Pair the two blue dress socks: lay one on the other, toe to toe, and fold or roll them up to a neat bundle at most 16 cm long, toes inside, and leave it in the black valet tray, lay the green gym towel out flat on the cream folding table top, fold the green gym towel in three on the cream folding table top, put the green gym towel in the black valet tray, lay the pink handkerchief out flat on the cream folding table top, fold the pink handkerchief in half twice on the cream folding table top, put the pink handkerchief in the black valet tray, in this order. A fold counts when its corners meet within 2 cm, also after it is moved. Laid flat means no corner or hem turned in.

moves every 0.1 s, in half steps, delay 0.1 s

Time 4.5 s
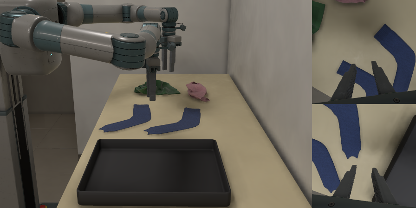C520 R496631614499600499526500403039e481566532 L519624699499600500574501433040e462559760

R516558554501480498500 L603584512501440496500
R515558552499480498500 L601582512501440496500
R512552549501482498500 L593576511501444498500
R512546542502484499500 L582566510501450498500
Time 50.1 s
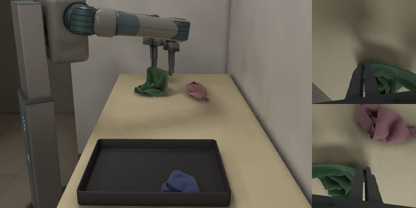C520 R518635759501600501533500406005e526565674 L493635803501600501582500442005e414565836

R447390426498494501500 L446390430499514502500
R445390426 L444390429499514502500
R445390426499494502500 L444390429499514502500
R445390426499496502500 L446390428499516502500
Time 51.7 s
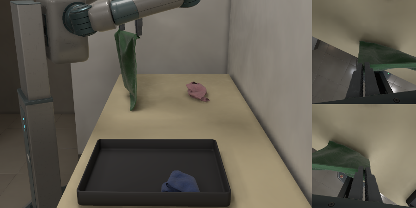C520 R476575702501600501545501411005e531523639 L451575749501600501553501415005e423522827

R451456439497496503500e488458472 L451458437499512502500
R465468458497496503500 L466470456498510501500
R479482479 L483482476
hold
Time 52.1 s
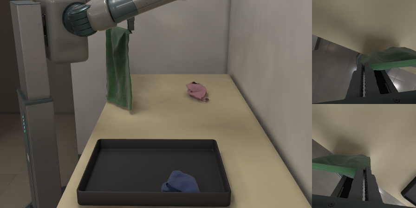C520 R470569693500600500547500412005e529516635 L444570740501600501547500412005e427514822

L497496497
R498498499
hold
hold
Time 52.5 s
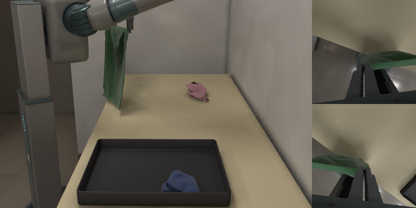C520 R469569693500600500547500412005e529516635 L444569740501600500547500412005e427514822

hold
L496498499
hold
hold
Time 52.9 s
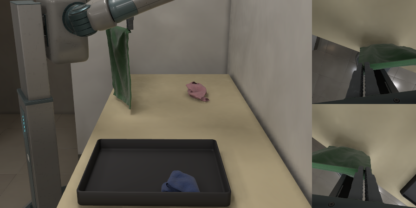C520 R469569693500600500547500412005e529516635 L444569740501600500547500412005e427514822

hold
hold
B499499498
B497496489
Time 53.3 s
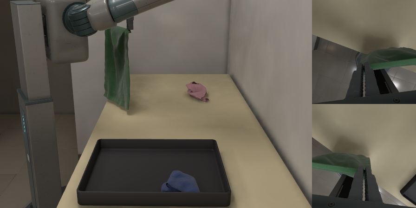C520 R469569693500600500547500412005e528516635 L444569740501600500547500412005e427514821

B494490475
L498498492 B490484459
B487479446
L500498487502500501500 B484475435
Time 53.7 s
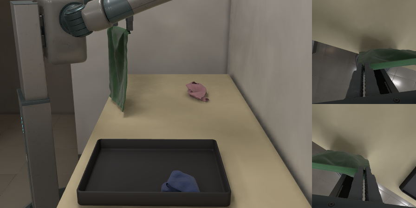C520 R470569678500600499538499407005e523516613 L449570727501600500538499407005e442514809

B482472428
B480471424
L494498502 B480471424
B481472427
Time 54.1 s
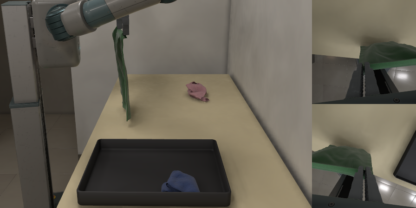C520 R466569645500600500518500402005e504516572 L457570697500600501517500402005e466514780

B483475434
B486479443
B489483455
B493488469
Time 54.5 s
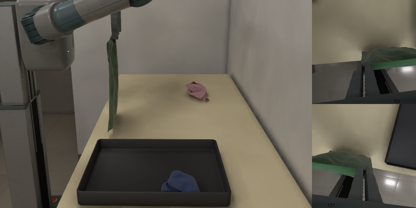C520 R458569620500600500501500400005e484516542 L457569673500600501501501400005e481514754

B497494485
hold
hold
hold
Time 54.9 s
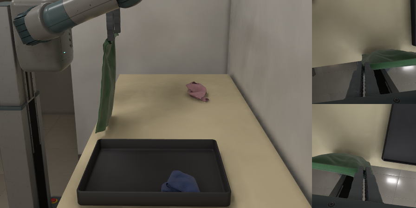C520 R457569617500600500498500400005e480516538 L458570671500600500498500400005e483514750

hold
hold
hold
hold
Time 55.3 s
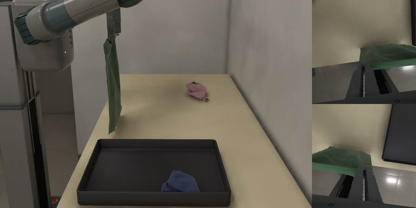C520 R457569617500600500498500400005e480516538 L457569670500600500498500400005e483514750

hold
hold
hold
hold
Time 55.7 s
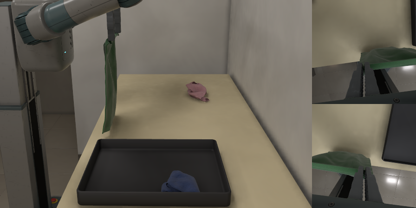C520 R457569617500600500498500400005e480516538 L457570671500600500498500400005e483514750

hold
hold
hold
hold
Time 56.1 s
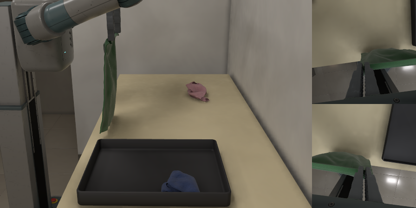C520 R457569617500600500498500400005e480516538 L457570670500600500498500400005e483514750

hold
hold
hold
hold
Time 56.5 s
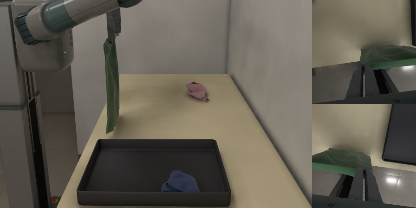C520 R457569617500600500498500400005e480516538 L457570671500600500498500400005e483514750

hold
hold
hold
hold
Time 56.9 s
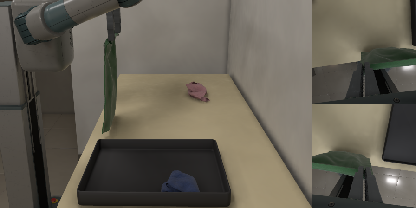C520 R457569617500600500498500400005e480516538 L457570671500600500498500400005e483514750

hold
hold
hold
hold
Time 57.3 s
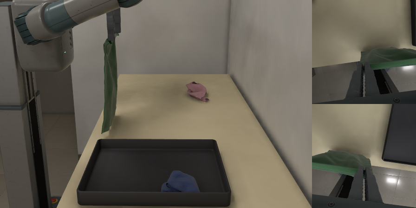C520 R457569617500600500498500400005e480516538 L457570671500600500498500400005e483514750

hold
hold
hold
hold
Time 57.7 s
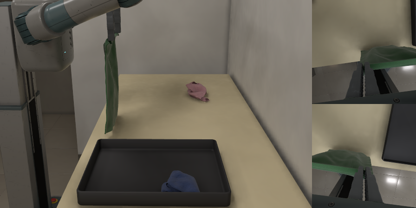C520 R457569617500600500498500400005e480516538 L457570671500600500498500400005e483514750

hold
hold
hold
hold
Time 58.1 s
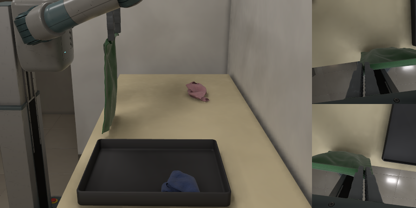C520 R457569617500600500498500400005e480516538 L457570671500600500498500400005e483514750

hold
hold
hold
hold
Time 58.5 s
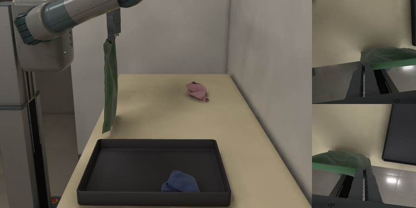C520 R457569617500600500498500400005e480516538 L457570671500600500498500400005e483514750

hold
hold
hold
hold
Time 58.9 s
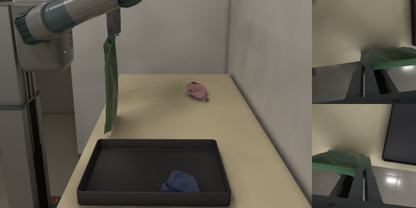C520 R457569617500600500498500400005e480516538 L457570671500600500498500400005e483514750

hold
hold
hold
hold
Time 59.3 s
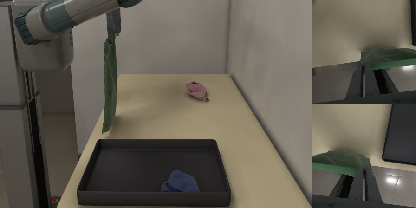C520 R457569617500600500498500400005e480516538 L457570671500600500498500400005e483514750

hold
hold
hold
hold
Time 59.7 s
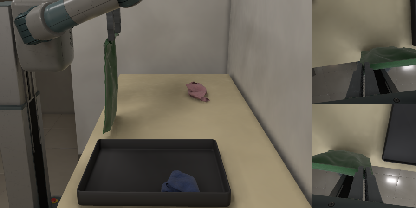C520 R457569617500600500498500400005e480516538 L457570671500600500498500400005e483514750

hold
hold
R498504501 L498502501
R500510500 L502510501
R508524500 L511524501500502500500
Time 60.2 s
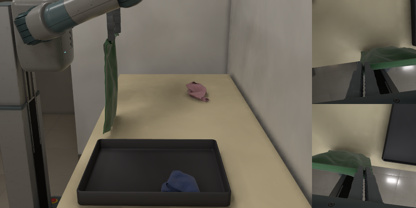C520 R457570617500600500498500400005e480516538 L457570671500600500498500400005e483514750

R520538498500502500500 L523540502
R541558498 L542556500
R558572498 L561570501
R574580497e512582478 L575580499
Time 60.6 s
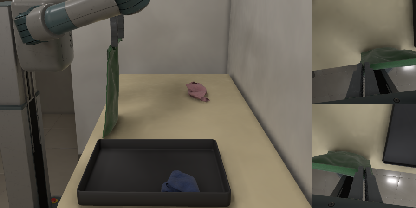C520 R463579617499600500497500400005e483525536 L464579671500600500497500400005e485522751

R582584497e508582479 L583586499
R587586498e506578484 L587588500
R587588498 L589588499
R589590497 L590588501
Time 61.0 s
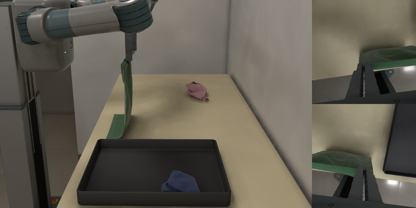C520 R477593617499600500497500400005e484538534 L479593670499600500497500400005e487537754

R591590497 L589590499
R591590497 L589590499
R591588497 L591590499
R591588497 L591588499
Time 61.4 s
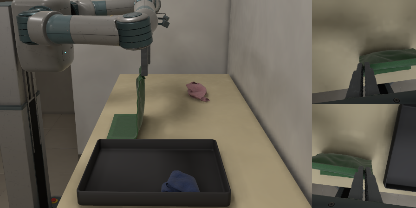C520 R491607616499600500497500400005e484548533 L492607670499600500497500400005e488546754

R591588497 L591588499
R591588497e503550510 L592588500
R593588496e504548513 L591588499
R593588496e506546519 L592588500
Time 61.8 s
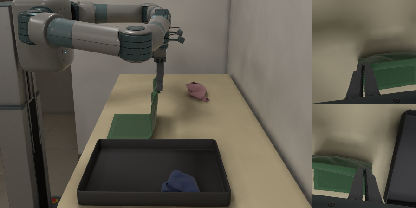C520 R506622616499600500497500400005e485558534 L508622670499600500497500400005e489556753

R593590496e507548525 L591590499
R591588499e512542534 L592588500
R591588499 L591588499
R593586498 L592588500
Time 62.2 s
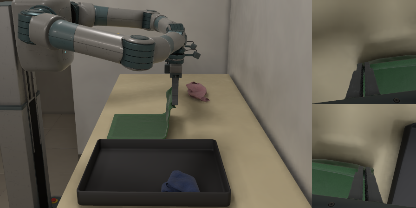C520 R522638616499600500497500400005e486566538 L523638669499600500497500400005e490564748

R593586496 L591588499e512542449
R593584496 L591584499
R588582495 L589580499
R587572498 L585570500
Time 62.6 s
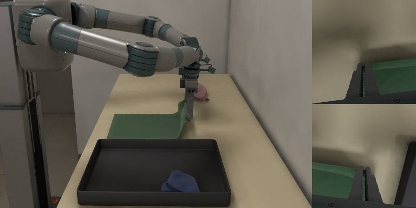C520 R539655615498600500498500400005e489574548 L541655669499600500497500400005e493573738

R582560497 L584560501
R580546497 L579548500
R574538497 L575538499
R568530497 L566530499
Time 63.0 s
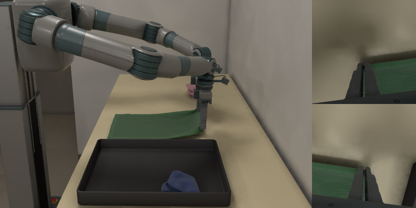C520 R553665615499600500498500400006e491579559 L554665669499600500497500400005e494579727

R560524497 L560524499
R547516497 L546516499
R531510499 L532510501
R516502497
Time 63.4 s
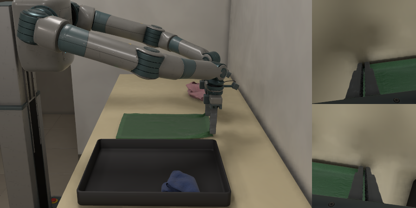C520 R562669615499600500497500400006e493581569 L563668669499600500497500400005e496581718

R506498498 L506500500
R501496498
hold
hold
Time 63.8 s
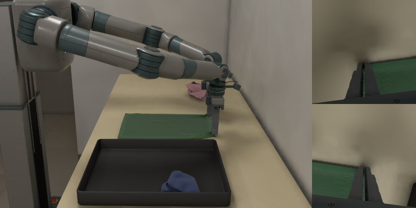C520 R563669615500600500497500400005e493581570 L564669668500600500497500400005e496581716

R498498499500500500540 L499496502500500500540
R498498499500500500540 L497496503500500500540
R498498499500500500540 L496496501500500500540
R496496501499500498524 L496498499500500500525
hold
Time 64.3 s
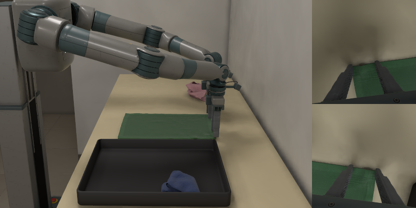C520 R563669614499600500497500400069e493581570 L564669669500600500497500400069e496581717

hold
hold
R499496498 L499496502
R500496494 L500494506
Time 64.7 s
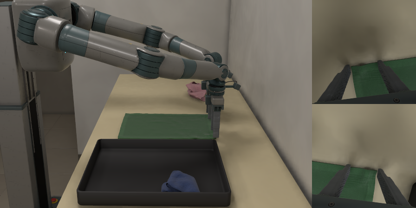C520 R563669614500600500497500400069e493580569 L564669669500600500497500400070e496581716

R502492487 L504490513
R505486480 L506486521
R508474471 L510474528e502482506
R507460467500502500500 L509460531500502500500
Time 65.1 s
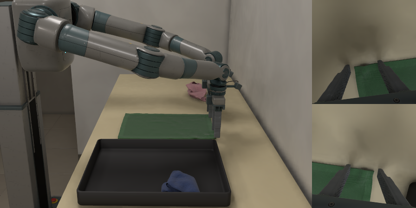C520 R564667611500600500497500400069e493579568 L565667672500600500497500400070e496580718

R499446467500508500500 L501444531500510500500
R483434471500520500500 L486434525500520500500
R460430476500538500500 L462430519500536500500
R439428482502554499500 L439428512500552500500
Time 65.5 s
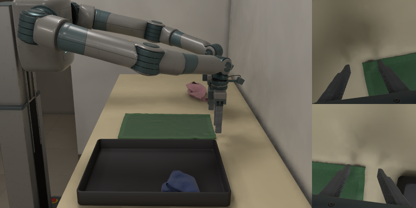C520 R563657606500600500487500401069e492574559 L565657676500600500487500401070e496574726

R417430487502568499500 L416430506500570500500e487462579
R401432489502580499500 L402432501500580500500e485462577
R393434491501586502500 L396432499501586502500e481462572
R391434492501588502500 L391434498501588502500e483462563
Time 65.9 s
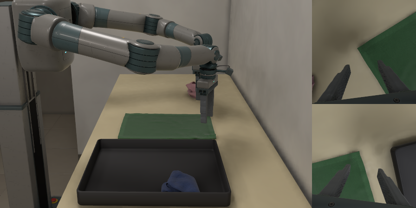C520 R548646604502600500447501415069e488570543 L550646677501600500447501415070e493567741

R391434492501588504500 L391434498501588502500
R391434492501588502500 L391434498501588502500
R391434492501588502500 L391434498501588504500
R393436491501588502500 L393434498501588504500
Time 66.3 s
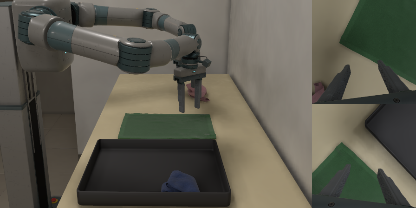C520 R530635603502600500412501453069e482566531 L532635677501600500412501453070e490560751

R402440493501580502500 L401440497501580504500
R415450493501570502500 L414446498499570502500
R434462496501552502500 L435460498499552502500
R455474496501536502500 L454474501499536502500
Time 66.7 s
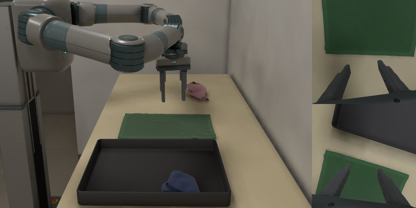C520 R515626601501600500400501494069e479564525 L517626676501600500400501494070e487556756

R475484499501520502500 L475486501501520502500
hold
L496496499
hold
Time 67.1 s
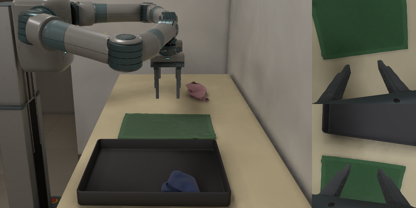C520 R512624601501600500400501503069e478563524 L514624677500600500400500503070e487555757

hold
R505512503500500500466 L504512499500500500466
R512530507 L512530499e505514488
R527562513 L527564499e505530488
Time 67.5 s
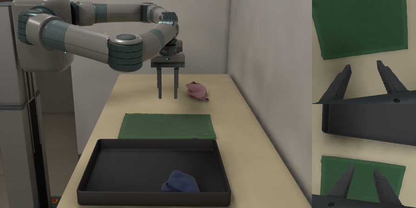C520 R513626601501600500400501503035e478564524 L515626676500600500400500503036e487556756

R539588520 L537590498
R548612522 L545612497
R553618524 L551618498
R553620524502500499500 L551620498
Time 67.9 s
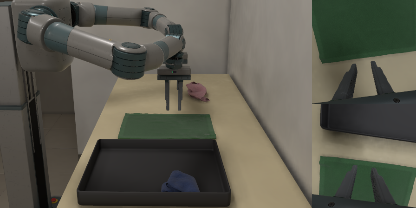C520 R520640604500600500400500503035e480570528 L521640676499600500400499503036e488562754

R550618523 L549620496
R543608519 L541610498
R534596515 L532596497e505548465
R522578510 L520576498e501538475
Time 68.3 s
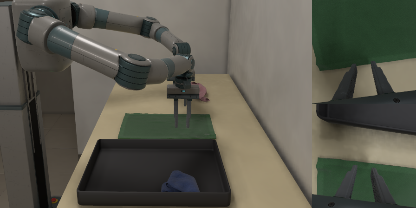C520 R529662608499600500400499503035e482583538 L530662675499600500400499503036e489576747

R510560505 L510558497
R503540503 L502540499
R498524501 L498526501
R498512501
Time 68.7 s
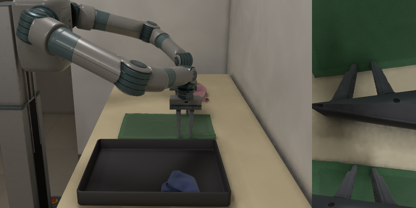C520 R530671609500600501400500503035e482587541 L532671675500600500400500503036e489580745

hold
hold
hold
R498504499498500501492 L498506501500498500492
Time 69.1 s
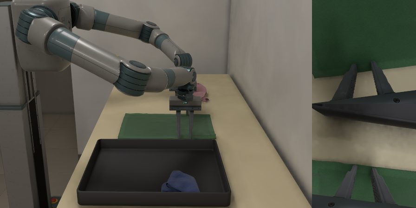C520 R530671609500600501400500503035e482587541 L532671675500600500400500503036e488580745

hold
R498504499500500500492 L498506501500500500492
L496506501501500502492
R498504499500500500492 L496506501501500502492
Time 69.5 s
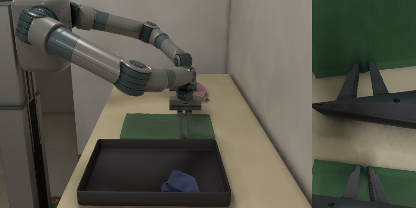C520 R530671609500600501400500503020e482587541 L532671675500600500400500502021e488580745

L496506501501500502492
R498504499498500501495 L496506501500500500492
L496506501500500500494
R498504499500500500497 L496506501500500500497
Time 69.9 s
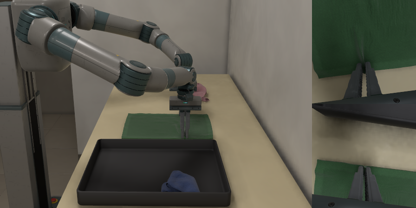C520 R530671609500600500400500503006e482587541 L532671675500600500400500502006e488580745

hold
hold
hold
hold
R498504499501500502508
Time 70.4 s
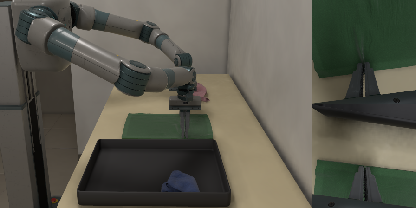C520 R530671609500600500400500503004e482587541 L532671675500600500400500502005e488580745

R498500499 L496502501
R496496499 L496498501
R494486500 L492488500
R489472499 L488474501
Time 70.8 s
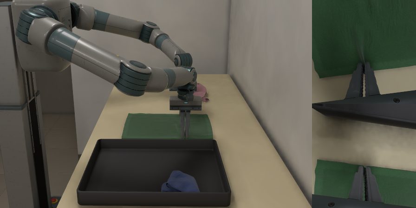C520 R530671609500600501400500503005e482587541 L532670675500600500400500502005e488580745

R484450501 L482452501
R475432501 L477432500
R465422502 L465422502
R451418502 L452418501
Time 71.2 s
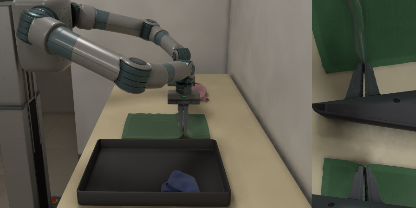C520 R527661609500600501400500503005e482582537 L528661675500600500400500502005e488575748

R432420501 L432420501e494458531
R413424502 L415422502e492456536
R398434500 L396432501
R390444501 L388444503
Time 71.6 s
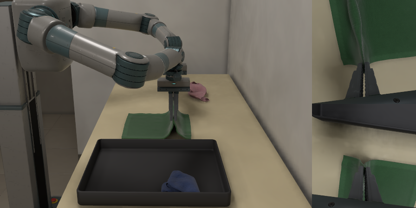C520 R516650610500600501400500503005e480578533 L518649675501600500400501502005e487569753

R386462502 L387464504
R388480503 L390480503
R399498504 L401498502
R413508502 L413506502
